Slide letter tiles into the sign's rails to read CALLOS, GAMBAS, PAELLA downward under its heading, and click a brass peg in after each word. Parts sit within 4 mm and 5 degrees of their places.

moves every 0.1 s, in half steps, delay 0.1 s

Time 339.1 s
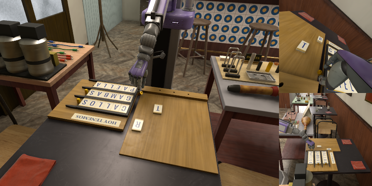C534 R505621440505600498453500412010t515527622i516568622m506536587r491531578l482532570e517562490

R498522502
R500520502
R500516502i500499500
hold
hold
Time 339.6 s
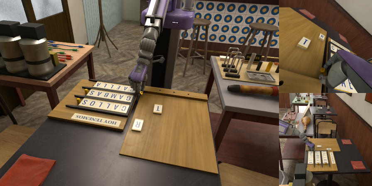C534 R505627440505600498453501412007t516530622i515568622m506536587r491531578l482532570e517566489

Rt499500500i500499500
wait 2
Rt499500501i500499500
hold
Ri500499500
Rt500501500i500502500
Rt500505499i500497500m500499498r500499497l501500499
Rm500498496r501499496l501500497
Rt500505499m500498496l501499496
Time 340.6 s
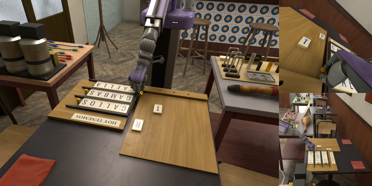C534 R504627440505600498453501412002t515534622i515565623m506536586r491531578l482532569e517567489

Rt500504499i500497500m500498496r500499496l501499496
Ri500496499m500499496r500499496l501500497
Rt500504499r500499496
Rm500500497r500499496
Rr500500497
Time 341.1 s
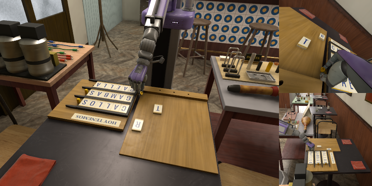C534 R504627440505600498453501412000t515535622i516563622m506534580r492530572l483531564e517567489

hold
Rt501504499
hold
hold
R500492502
R500484502
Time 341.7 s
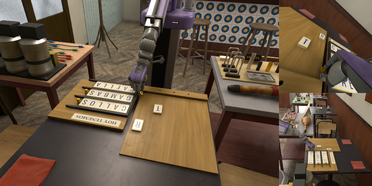C534 R504627440505600498453501412000t515536622i516564622m506534579r492530571l483531563e517567489

R502480500
R504482499501500504500
R513486495506498511500
R524490491509498518500
R536492485514500523500
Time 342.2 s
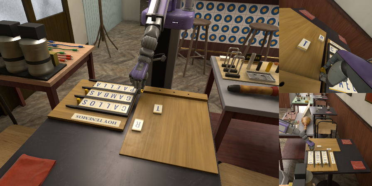C534 R506623440501600500453501412000t515536622i516564622m506534579r492530571l483531563e519563489

R542494482516500530500
R547496479516500534500
R547498479516500534500t500505499i500496500m500500499r500500498l501500500
R547500479518500532500
R545502481518500532500r500500497
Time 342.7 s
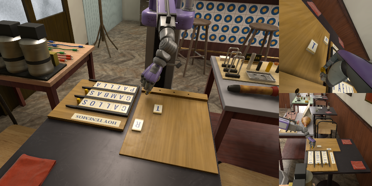C534 R516622435475596513453500412000t515536622i516564622m506534579r492530571l483531563e538564478

R545504481518500532500i501494499m500499499
R545506481518500532500
R542510482516500530500
R538512485513500527500t501506498
R529512489510500520500
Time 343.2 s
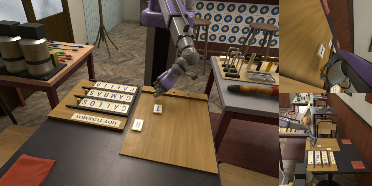C534 R526623430449582527453500412000t515536622i516563622m506533577r492530570l483531563e558571466

R518512491507498514500
R507506497
R502502500502500502500
R500498502
hold
